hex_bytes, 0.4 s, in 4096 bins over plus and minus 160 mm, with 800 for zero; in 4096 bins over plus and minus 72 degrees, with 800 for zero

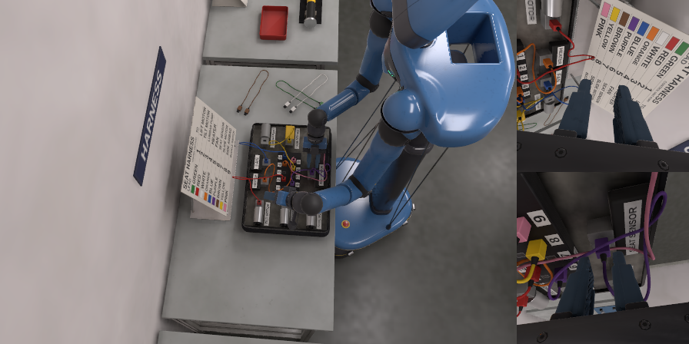R 150 1816 831, -5 87 -49, 100 1 -9, 24. L -25 1634 619, -61 68 40, -76 -65 -6, 28. Base. Camera 1986, -4 91 40, 100 4 0

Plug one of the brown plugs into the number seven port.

9816503E580A7FAA4CBF4800800800800800800B4C800800800
